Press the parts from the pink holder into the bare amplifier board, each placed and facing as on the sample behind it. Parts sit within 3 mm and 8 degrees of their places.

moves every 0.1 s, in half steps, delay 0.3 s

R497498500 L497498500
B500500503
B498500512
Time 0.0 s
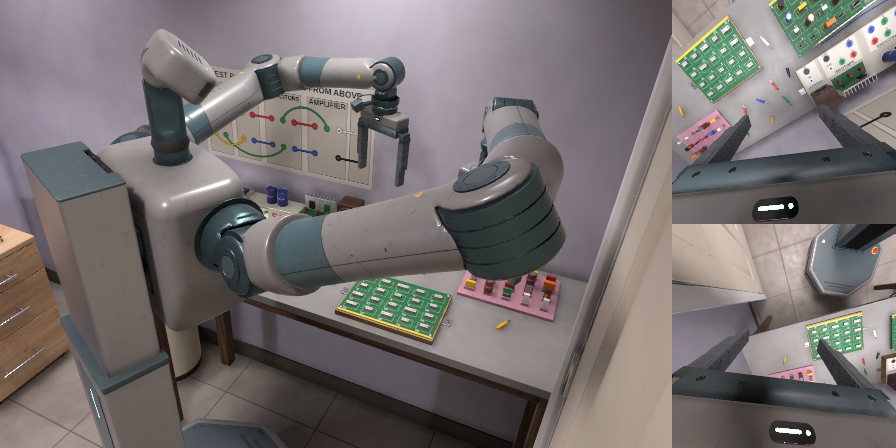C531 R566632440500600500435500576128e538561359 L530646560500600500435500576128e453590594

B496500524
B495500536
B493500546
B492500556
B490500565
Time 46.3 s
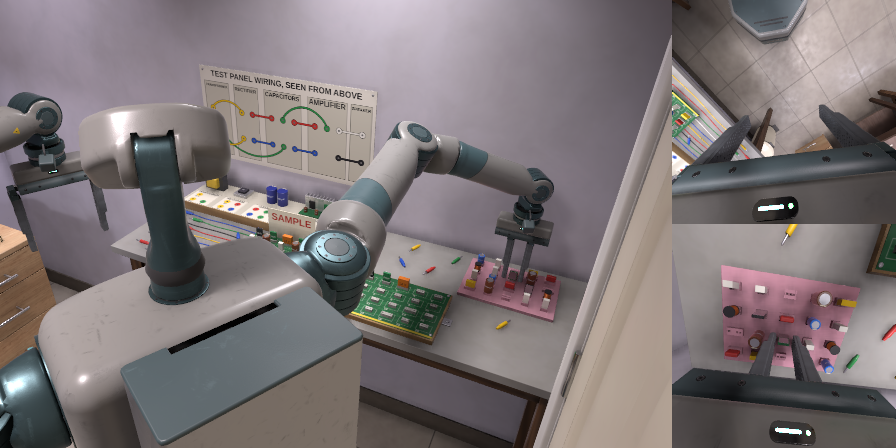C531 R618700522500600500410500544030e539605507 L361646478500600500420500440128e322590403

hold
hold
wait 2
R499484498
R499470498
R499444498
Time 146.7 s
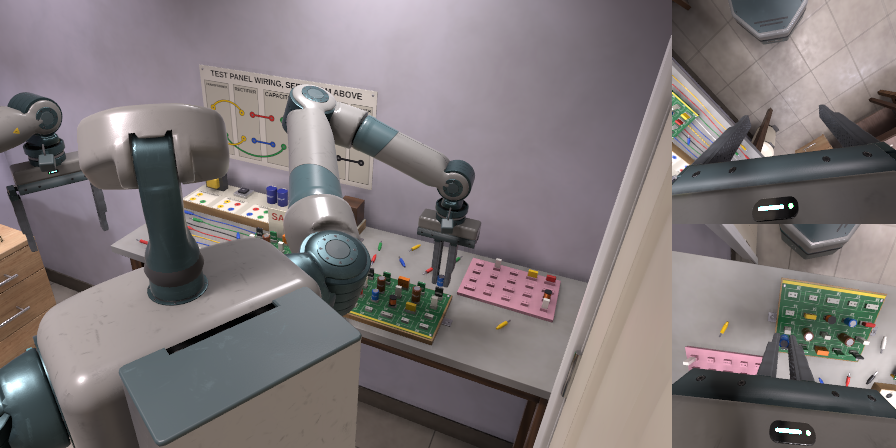C531 R562683491501600501410500544016e486587511 L361646478500600500420500440128e322590403

R497560492
R499560496
R500542497e509522505
Re504508502
hold
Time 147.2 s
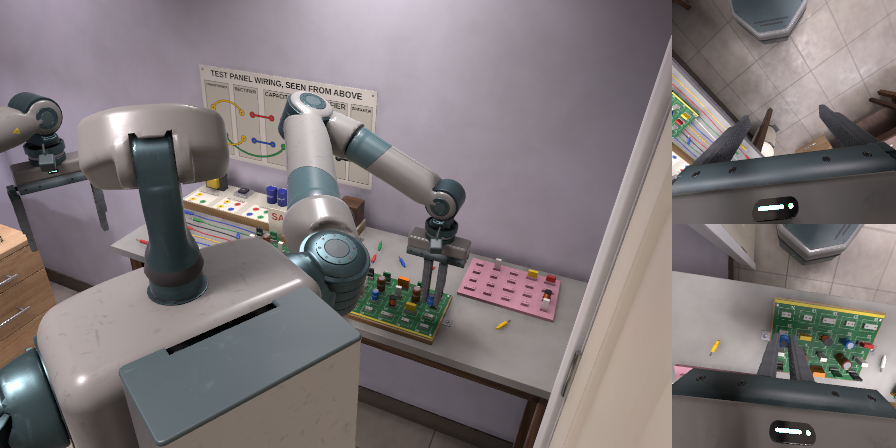C531 R557690484500600500410500544016e484591512 L361646478500600500420500440128e322590403

hold
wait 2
R500502497
R500508497
R500514497
R499518498
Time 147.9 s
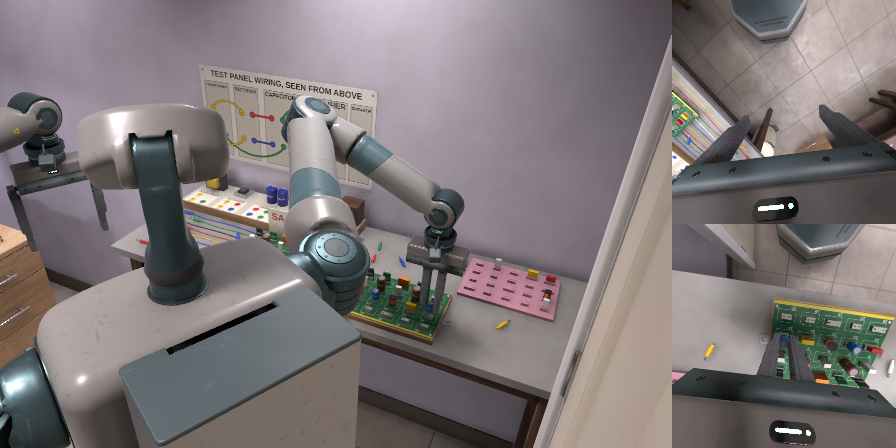C531 R557696484500600500410500544016e485594513 L361646478500600500420500440128e322590403

R499524498
R496528498
R496526498
hold
hold
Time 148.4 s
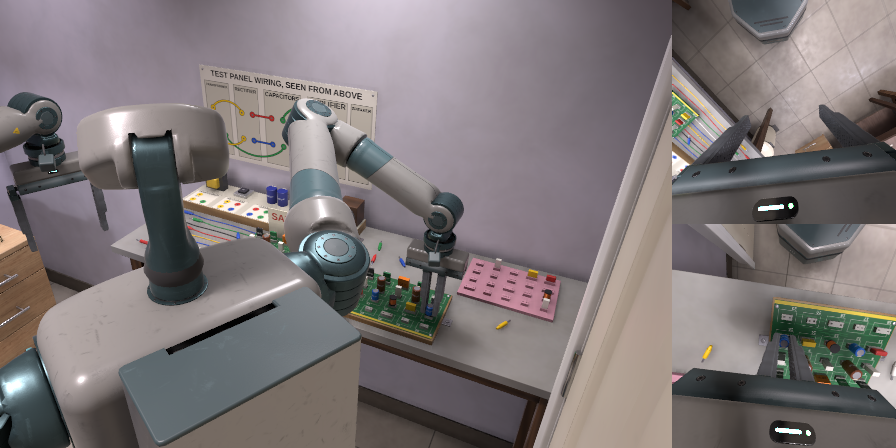C531 R557698484500600500410500544016e486596513 L361646478500600500420500440128e322590403

hold
R498510497
R499502498501500502514
R500500497
hold
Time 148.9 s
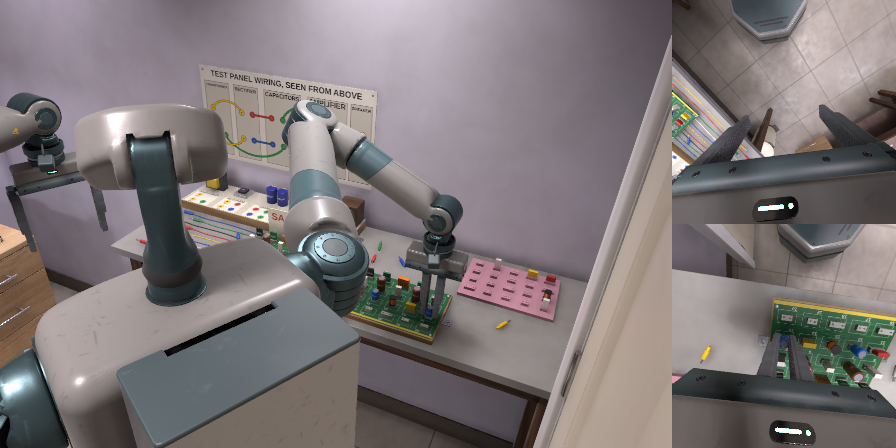C531 R557699484501600500410501544016e486596513 L360646478500600500420500440128e322590403

R501494494500500500500
R499490496
R498470497
R500446500
R508430504
